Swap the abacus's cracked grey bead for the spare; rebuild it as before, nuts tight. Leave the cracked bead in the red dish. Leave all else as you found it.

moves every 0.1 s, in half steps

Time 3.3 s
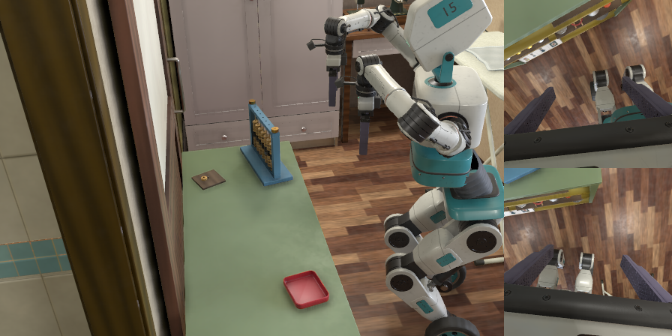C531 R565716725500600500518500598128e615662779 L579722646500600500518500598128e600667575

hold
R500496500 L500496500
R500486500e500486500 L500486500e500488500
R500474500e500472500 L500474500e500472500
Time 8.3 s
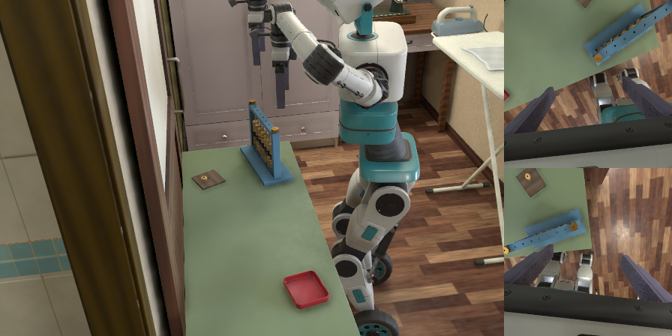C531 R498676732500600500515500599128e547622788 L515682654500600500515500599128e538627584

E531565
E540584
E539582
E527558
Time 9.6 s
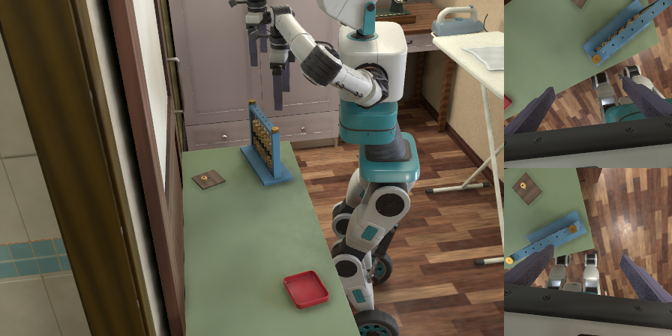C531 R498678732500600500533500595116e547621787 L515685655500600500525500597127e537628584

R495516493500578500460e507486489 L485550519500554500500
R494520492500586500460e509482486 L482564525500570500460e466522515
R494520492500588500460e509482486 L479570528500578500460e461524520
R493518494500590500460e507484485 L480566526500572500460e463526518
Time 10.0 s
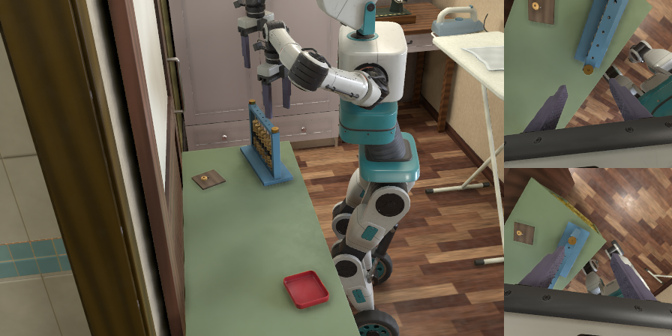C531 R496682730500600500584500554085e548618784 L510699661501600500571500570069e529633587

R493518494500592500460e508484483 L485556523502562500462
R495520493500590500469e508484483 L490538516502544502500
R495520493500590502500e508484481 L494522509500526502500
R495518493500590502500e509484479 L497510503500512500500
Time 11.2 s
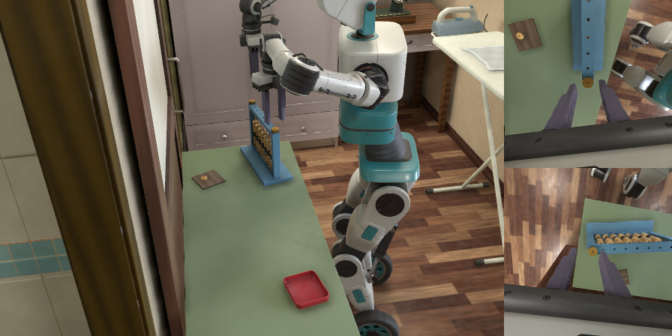C531 R493695725500600500505500400043e548613774 L508706664500600500589500546042e524637590

R494518492500590500500e486512499
R493518492500590500500e488510497
R495520493500590500500e491506494
R495520493500590500500e489508495
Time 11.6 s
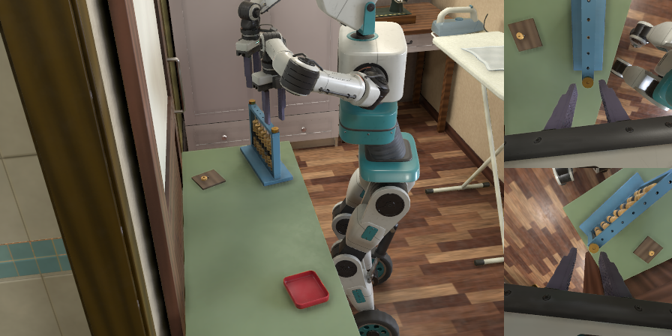C531 R491699724500600500440500420043e546615773 L508706664500600500589500546042e524637590

R494518492500592500500e491506494
R494518492500592500500e491508494
R495520495500590500500e489510495
R495520493500588500500e492506492
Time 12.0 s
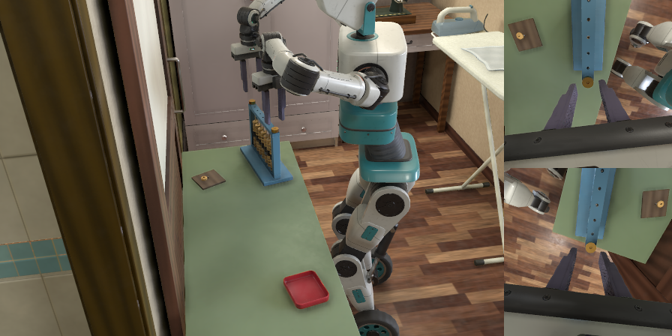C531 R490703722500600500403500477043e543617772 L508706664500600500589500546042e524637590

R495518493500584500500e496496483
R495514495500566500500e500492480
R497508497500544500500e502494484
R498504500500522500500e502498492
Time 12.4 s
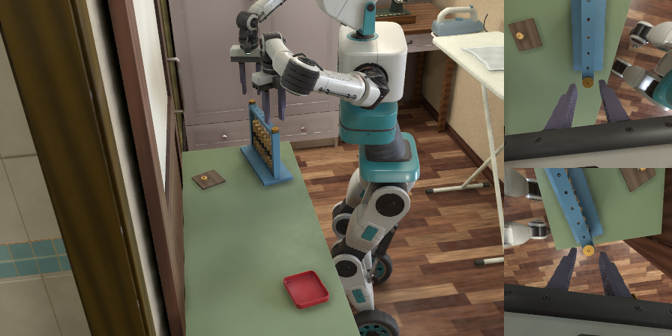C531 R489706721500600500402500521043e543616768 L508706664500600500589500546042e524637590

hold
hold
R500512498500498500493 L500512500500500500494
R500524498 L500524500
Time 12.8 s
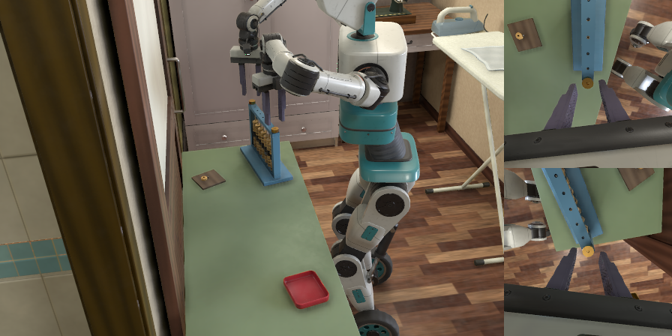C531 R489708721500600500402500522043e543616768 L508708664500600500589500546042e524638590

R500532500 L500530500
R500532500 L500532500
R500530500 L500530500
R500524500 L500524500
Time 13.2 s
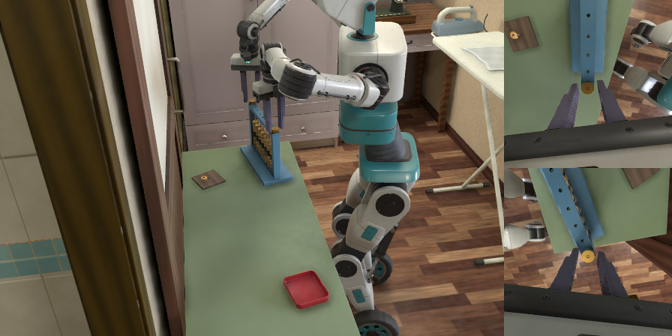C531 R489715721500600500402500521036e541618768 L508715664500600500589500546036e522641590

R500514500 L500512500
hold
L500500500
R500498500500500500465 L500500500500500500464
hold
R500500500
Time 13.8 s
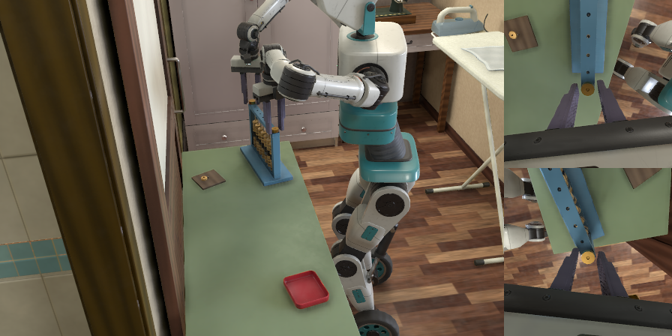C531 R489716721500600500402500521036e540619767 L508716664500600500589500546036e522641590

hold
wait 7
L502500500
hold
hold
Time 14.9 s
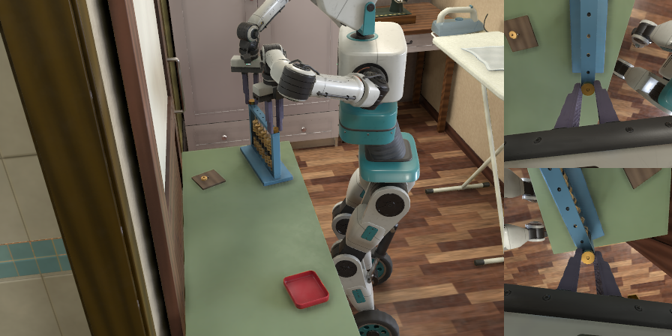C531 R489716721500600500402500521023e540619767 L508716664500600500589500546023e522641590

R500500500500458500500 L502500500500456500500e504488501
R500500500500414500500 L502500500500410500500
R500500500500400500500 L502500500500396500500e507482504
R500500500500400500500 L502500500500396500500
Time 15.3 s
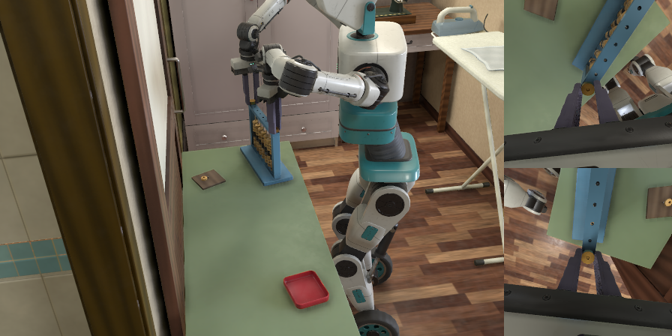C531 R489716721500600500408500461023e538622771 L508716664500600500544500590023e523638591

R500500500500400500500 L502500500500396500500e509480506
R500500500498400500500 L502500500500396500500
R500500500498400500500 L502500500500394500500e509478506
R500500500500400500500 L502500500500394500500
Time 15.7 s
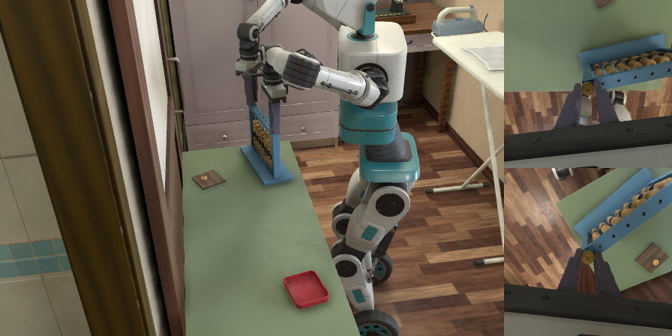C531 R489716721500600500461500408023e535628776 L508716664500600500466500594023e525634592

R500500500500400500500 L502500500500396500500e508478508
R500500500500400500500 L502500500500396500500
R500500500500398500500 L502500500500394500500e512474511
R500500500500398500500 L502500500500394500500
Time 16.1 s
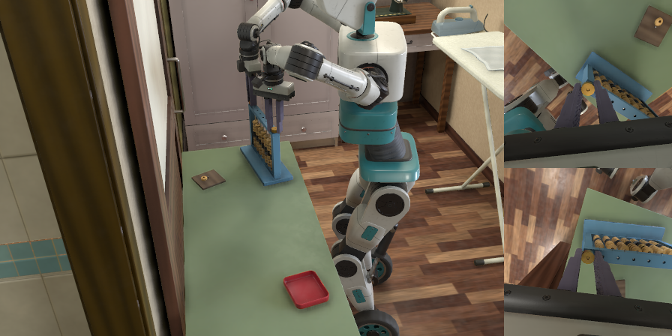C531 R489716721500600500537500407023e533634780 L508716664500600500408500540023e527629593

R500500500500400500500e494518509 L502500500500396500500
R500500500500400500500 L502500500500396500500
R500500498500400500500 L502500500500396500500e505488507
R500500498500400500500 L502500500500396500500
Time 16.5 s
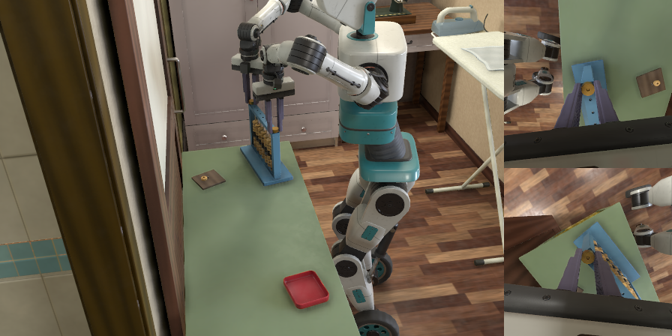C531 R489716721500600500591500458023e532638782 L508716664500600500407500462023e529625595

R500500498500398500500 L502500500500394500500e500500502
R500500498500398500500 L502500500500394500500
R500500498500400500500e497514503 L502500500500396500500e500502500
R500500498498400500500 L502500500500396500500
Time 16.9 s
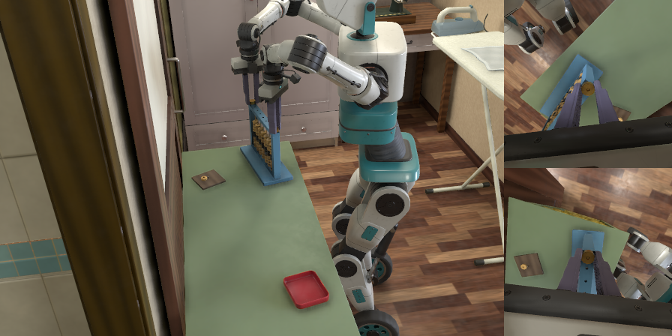C531 R489716721500600500594500534023e531642783 L508716664500600500463500407023e529625595

R500500498500398500500 L502500500500396500500e498502500
R500498498500400500500 L502500500500394500500
R500498498500400500500 L502500500500394500500e498502500
R500498498500398500500 L502500500500396500500
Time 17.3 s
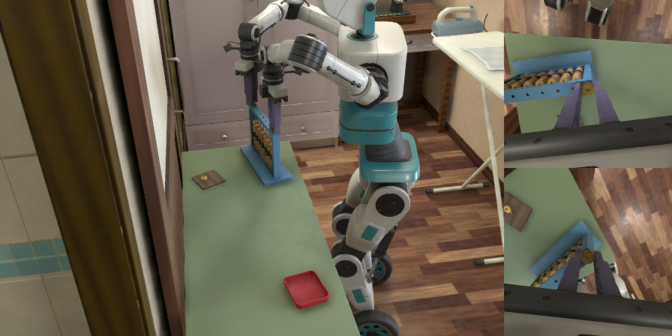C531 R489716721499600500543500590023e530646784 L508716664500600500542500409023e530624596

R500498498500400498500 L500500500500396500500e498502500
R502498498500400500500 L502500500500394500500
R502498498500398500500e498508502 L502500500500394500500
R502498500500406500510 L502500500500404500510
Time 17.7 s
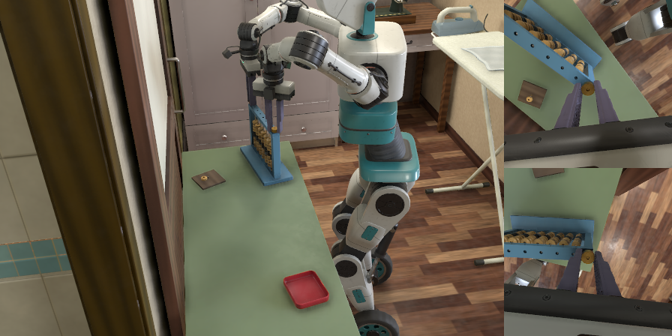C531 R489716721499600500469500595023e529649785 L508716664500600500594500466023e531622597

R500498500500442500500 L502500500500440500500
hold
hold
hold
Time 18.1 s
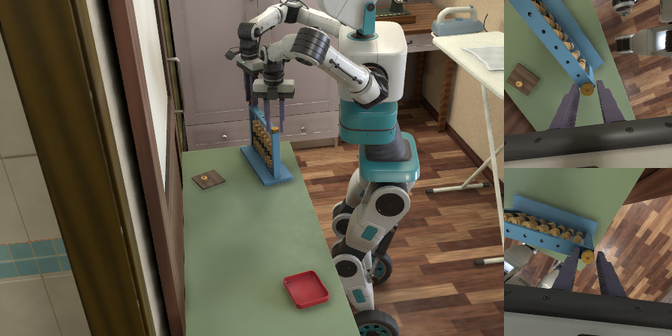C531 R489715721499600500453500588033e529650785 L509716664500600500599500483033e532620598

hold
hold
hold
R502500500500542500500 L500500500500544500500
R500502500500586500500 L500500500500586500500
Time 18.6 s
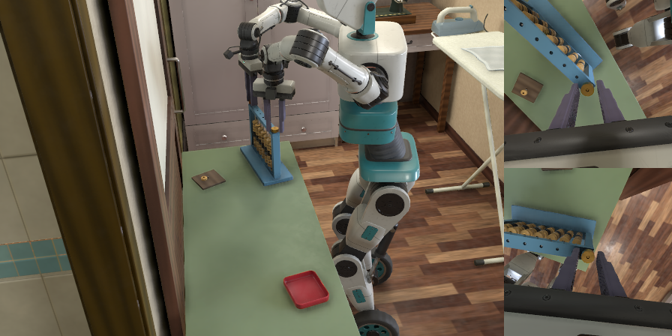C531 R489715721499600500474500597033e529650785 L509716664500600500592500461033e531621597

R500502500500602500500e503486497 L498500500500600500500
R500500500500602498500 L498500500500602500500
R500498500498602500500 L500500500500602500500
R500500500500602500500e505482497 L500500500500602500500e490522490
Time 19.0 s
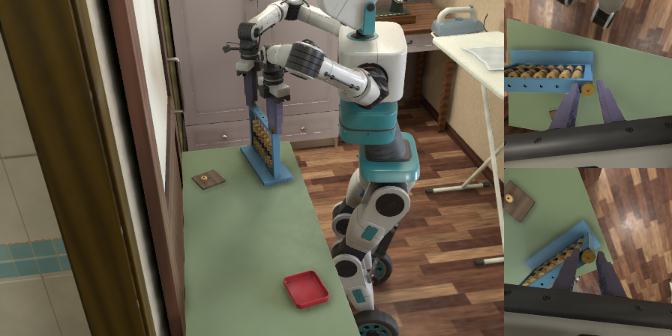C531 R489716721500600500550500586033e529647784 L508716664500600500538500407033e527628594

R500502500500602500500 L500500500500602500500
R500500500500602500500 L500500500500602500500
R500500500500602500500 L500500500500602500500e492520492
R500500500500602500500e507478495 L500500500500602500500
